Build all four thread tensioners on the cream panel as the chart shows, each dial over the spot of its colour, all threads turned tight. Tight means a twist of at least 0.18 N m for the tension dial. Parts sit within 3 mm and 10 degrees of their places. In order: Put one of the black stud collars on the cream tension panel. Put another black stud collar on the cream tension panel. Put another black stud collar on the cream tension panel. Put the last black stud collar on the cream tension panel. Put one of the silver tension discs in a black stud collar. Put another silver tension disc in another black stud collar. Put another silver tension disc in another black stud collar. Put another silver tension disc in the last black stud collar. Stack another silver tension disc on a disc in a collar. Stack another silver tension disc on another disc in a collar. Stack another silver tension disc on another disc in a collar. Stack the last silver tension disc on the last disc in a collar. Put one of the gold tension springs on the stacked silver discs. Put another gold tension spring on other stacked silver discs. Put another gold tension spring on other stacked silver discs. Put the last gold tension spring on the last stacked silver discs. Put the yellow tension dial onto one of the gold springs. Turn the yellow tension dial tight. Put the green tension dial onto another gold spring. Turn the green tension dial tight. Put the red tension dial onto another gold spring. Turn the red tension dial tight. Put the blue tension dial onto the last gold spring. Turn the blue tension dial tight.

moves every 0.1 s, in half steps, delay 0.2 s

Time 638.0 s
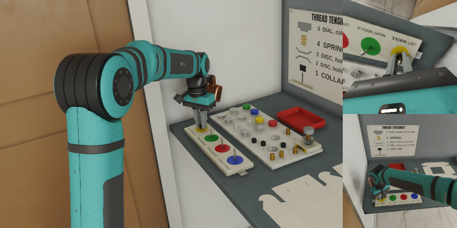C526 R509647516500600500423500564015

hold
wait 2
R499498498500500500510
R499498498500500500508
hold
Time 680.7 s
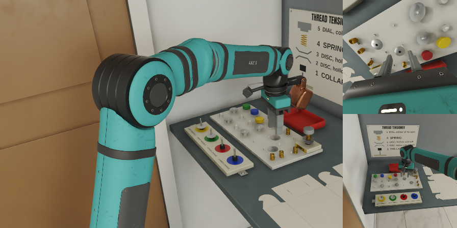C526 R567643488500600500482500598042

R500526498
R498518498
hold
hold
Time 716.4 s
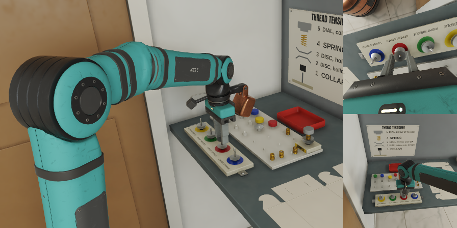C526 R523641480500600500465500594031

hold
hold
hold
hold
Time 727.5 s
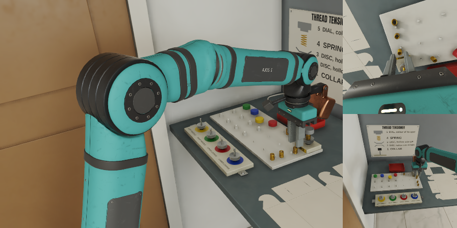C526 R576642464500600500465500594022

R495526496511500470500
R497520497508500479500
R501512498
R500506500
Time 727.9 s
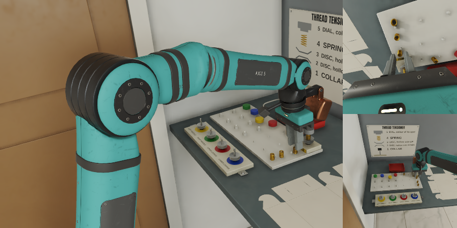C526 R575645464511599504465500594022

R499502497503500499500
R499498497503500499487
R499496497
hold
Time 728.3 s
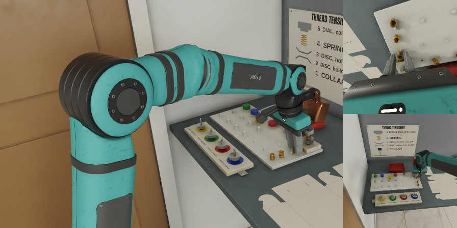C526 R576647464515599505465500594022

hold
hold
R499498497500500500497
R499498497500500500497
R499498497500500500505
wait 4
R498474499
R492452504
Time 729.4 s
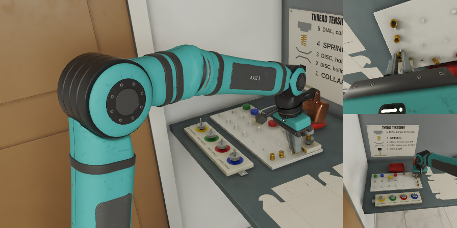C526 R576647464515599506466500594012

R474436518
R448436536
R423450559
R405464574
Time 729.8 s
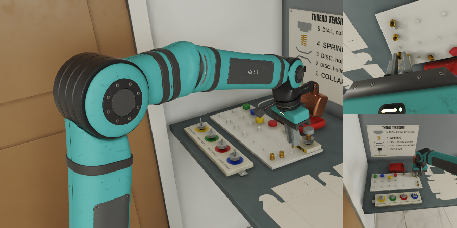C526 R574641465515599506465500594012

R394478580
R391484583
R389486583
R388486585
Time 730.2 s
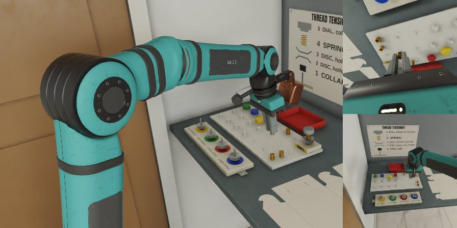C526 R557635478516599506466500594012

R390486585
R390486585
R391486583
R389486583
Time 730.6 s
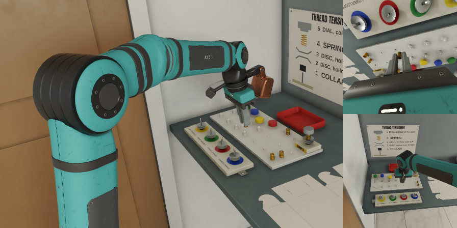C526 R542633490515599506466500594012

R389486583
R391486583
R396486579
R406492570
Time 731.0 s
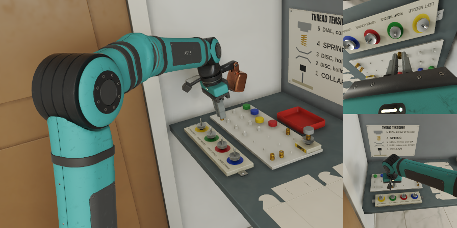C526 R525631504516599506466500594012

R432504552
R457516531
R480520514
R492516504
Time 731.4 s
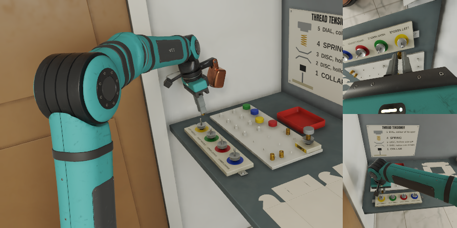C526 R511631515515599506466500594012

R498510499
hold
hold
hold
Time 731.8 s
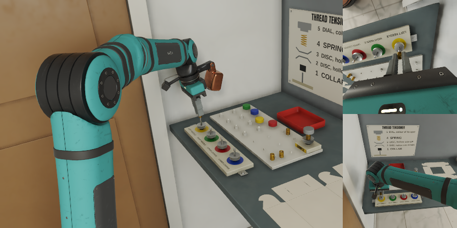C526 R509634516515599506465500594012

hold
R499502497
R499508497
R499510497
R499508497
hold
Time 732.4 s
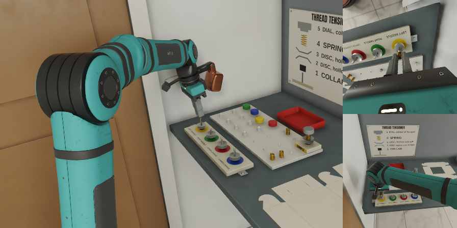C526 R509635516515599506466500594012

hold
hold
R499512497
R498526499
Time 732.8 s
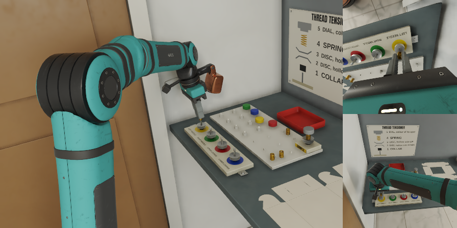C526 R509636516515599506466500594012

R500532500
R501528498
R499516497
hold
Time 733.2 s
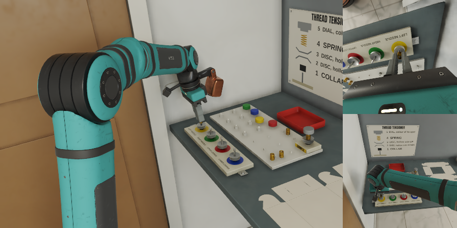C526 R509640516515599506465500594012

hold
hold
R499498497500500500510
R499496497500500500508
hold
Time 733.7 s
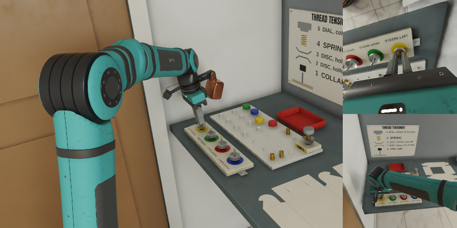C526 R509642516515599506466500594012

hold
R501494498
R504474495
R514456492
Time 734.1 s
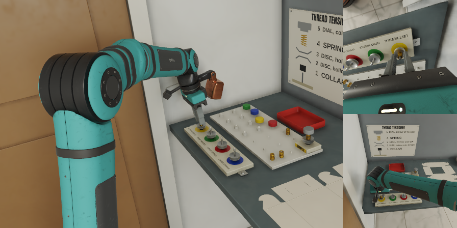C526 R509642516515599506466500594020

R545454482499500504500
R579468470498500506503
R611488458497500509500
R629500451497500509500
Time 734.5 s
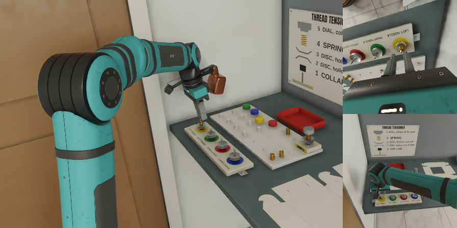C526 R513637515514599505465500594020

R634504447496500511500
R638506449497500509500
R639506447497500509500
R639506447495500509500
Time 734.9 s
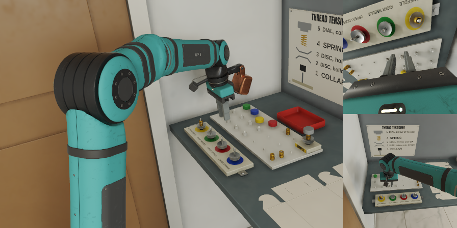C526 R535637507508600503466499594023

R641504447497500509500
R639506447497500509500
R638506449497500508500
R631508450
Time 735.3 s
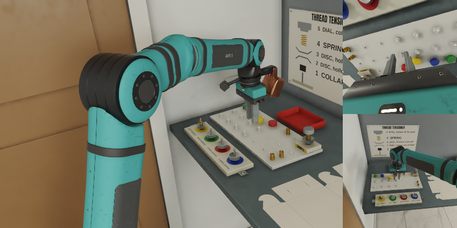C526 R558638499502600501465499594023

R606512460
R574518472
R540518483
R518514492
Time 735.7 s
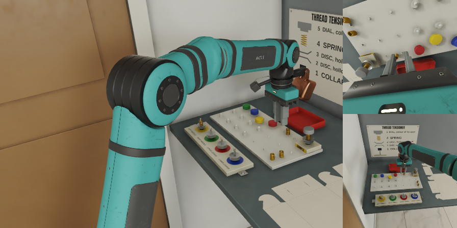C526 R575640493499600500466499594023

hold
hold
hold
R499498497
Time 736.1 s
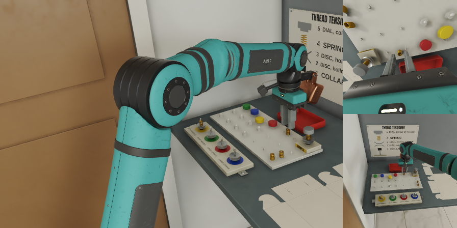C526 R579643492500600500465500594023

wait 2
R499512497
R499524497
R499530497
R499524497
hold
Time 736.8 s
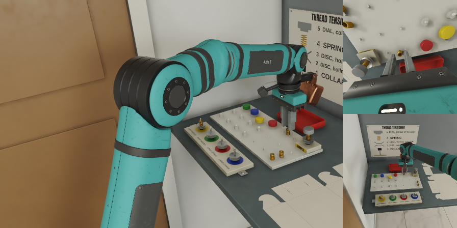C526 R579644492500600500465500594023

hold
hold
R500498500500500500486
hold
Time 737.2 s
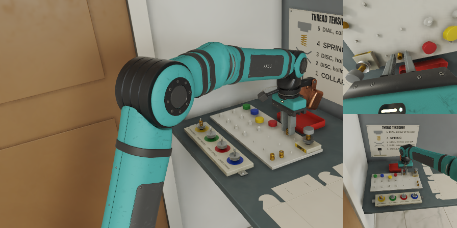C526 R579648492500600500465500594023

hold
R499498497
hold
R499498497500500500497
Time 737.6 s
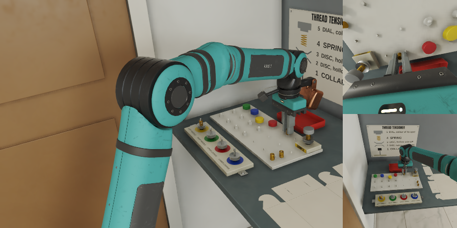C526 R579648492500600500465500594012

hold
hold
R497472497
R490448498
R459430502
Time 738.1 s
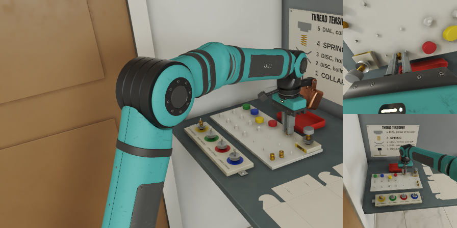C526 R579648492500600500465500594012

R421432505
R386448509
R364464512
R355474513
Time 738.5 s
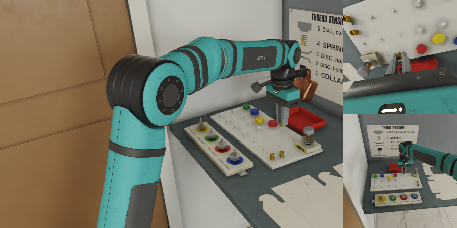C526 R569638493500600500465500594012

R350480513
R350480513
R348480512
R350480513
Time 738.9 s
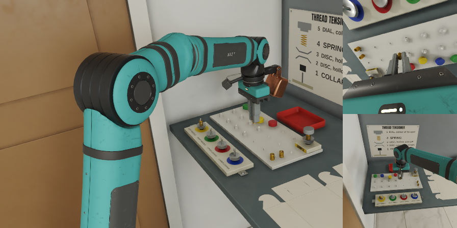C526 R549635495500600500465500594012

R355482511
R377492510
R404506507
R441520504
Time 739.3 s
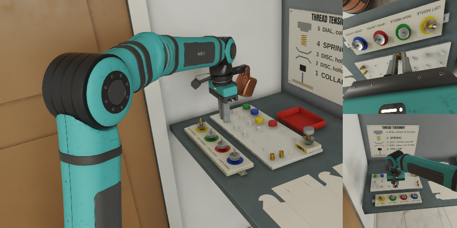C526 R526632497500600500465500594012

R470526502
R490524498
R497518497
R499510497
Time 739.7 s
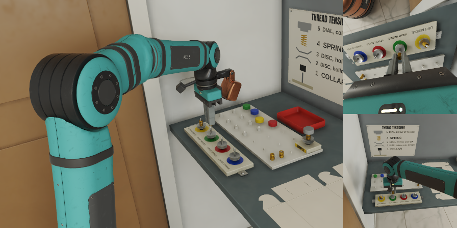C526 R516636498500600500466500594012

hold
hold
hold
R499512497
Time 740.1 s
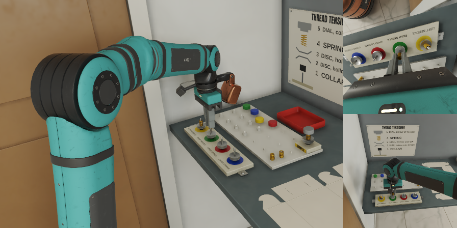C526 R516637498500600500465500594012

R499524497
R499532497
R499528497
hold
hold
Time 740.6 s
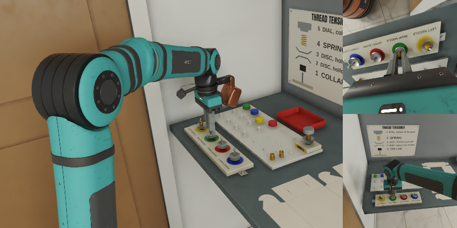C526 R516640498500600500465500594012

R498500499
hold
hold
hold
R499498497500500500509
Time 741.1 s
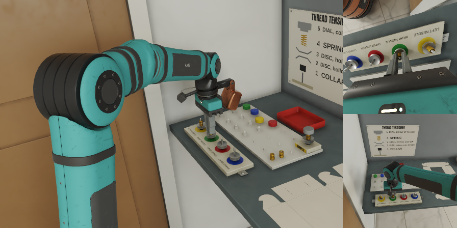C526 R516643498500600500465500594012

hold
hold
hold
R501492498
R501472496501500498500
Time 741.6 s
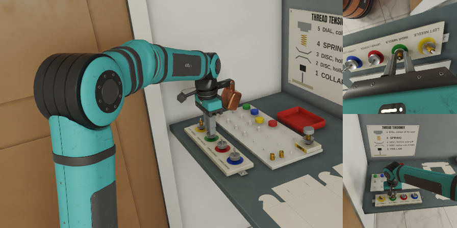C526 R516643498500600500465500594021

R508452490501498498500
R532450471504490495500
R562462448505480493500
R592484428505472491500
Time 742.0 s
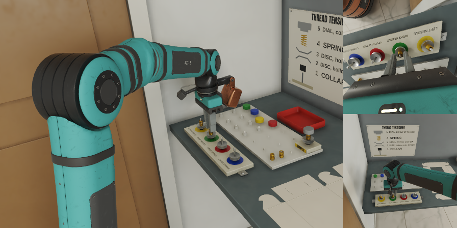C526 R517639498500600500465500594021

R609498415505466489500
R617506409506464487500
R617506406507464486500
R617506404508464486500
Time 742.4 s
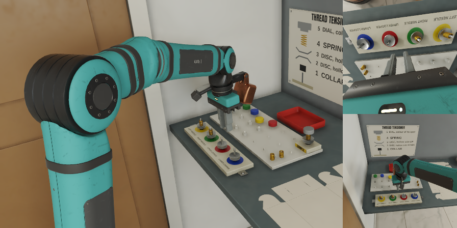C526 R533637485505600504449499586021

R618506405508464488500
R616508407507464490500
R611508412505464494500
R587514428503472494500
